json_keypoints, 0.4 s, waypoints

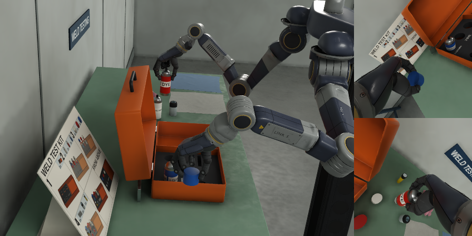R 568 -358 216, 1 -1 -100, 100 -6 1, 37, tips 15 20 124, 24 72 125, 7 73 125, -10 42 56, -22 42 51. L 483 437 212, 0 0 -100, -94 35 0, 37, tips 15 -20 124, 24 -72 125, 6 -72 125, -10 -43 56, -22 -42 51. Base. Camera 569 1501 837, -3 -92 -40, -100 0 7
{"right": {"points": [567.7, -357.4, 335.9, 539.8, -356.5, 215.7, 597.1, -359.7, 216.1], "thumb": [15.4, 19.8, 124.3], "index": [24.4, 72.0, 125.3], "middle": [6.7, 72.6, 125.4], "ring": [-9.9, 42.4, 55.9], "little": [-21.9, 41.6, 50.8]}, "left": {"points": [483.1, 437.0, 332.3, 456.6, 447.0, 212.3, 509.9, 427.4, 212.3], "thumb": [14.8, -20.0, 124.5], "index": [23.6, -71.8, 125.4], "middle": [6.4, -71.8, 125.3], "ring": [-10.1, -42.8, 55.6], "little": [-22.1, -42.2, 50.7]}, "base": [0.0, 0.0, 0.000]}

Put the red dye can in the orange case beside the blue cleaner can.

{"right": {"points": [526.9, -207.4, 330.4, 505.9, -209.4, 210.4, 548.2, -206.8, 210.4], "thumb": [17.4, 43.8, 118.2], "index": [22.7, 59.7, 122.6], "middle": [6.0, 60.2, 121.1], "ring": [-10.4, 41.9, 56.4], "little": [-21.1, 40.8, 51.4]}, "left": {"points": [482.9, 437.4, 332.2, 463.5, 444.8, 212.2, 502.7, 430.4, 212.2], "thumb": [15.9, -34.0, 121.7], "index": [22.8, -63.9, 123.4], "middle": [6.3, -65.4, 123.7], "ring": [-10.6, -42.4, 56.0], "little": [-21.7, -42.2, 50.7]}, "base": [0.1, -0.1, 0.000]}
